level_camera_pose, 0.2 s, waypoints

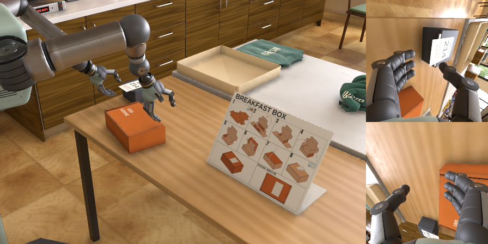R -77 857 1551, 37 90 22, -78 43 -46, 69, tips 0 -44 145, 23 43 147, 0 42 147, -23 43 147. L -327 904 1870, 55 71 44, 55 -70 45, 47, tips 0 33 145, 23 -32 147, 0 -32 147, -23 -32 147. Base. Camera 1011, 0 51 86, 100 0 0
R481714638537590522422543454069t500500500i500500500m500500500r500500500 L418726717555571544555430545047t500500500i500500500m500500500r500500500 B500500500

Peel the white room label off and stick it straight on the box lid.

R481714638537590522422543454070 L421729720555571543555430545043t500497500i500503500m500503500r500503500
